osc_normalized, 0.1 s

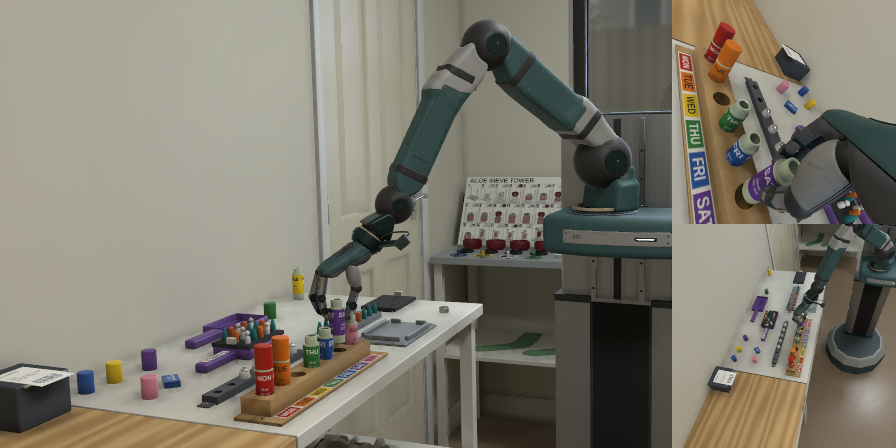R 469 -400 107, 5 -5 -100, 69 -72 7, 22, tips 15 26 124, 21 64 125, 4 63 125. Base. Camera 1925 463 487, -86 -50 -12, -50 86 -4

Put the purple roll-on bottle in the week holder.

[0.000, 0.000, 0.000, 0.000, 0.000, 0.000, 0.86, 0.000, 0.000, 0.000, 0.000, 0.000, 0.000, 0.000, 0.000, 0.000, 0.000, 0.000, 0.000]
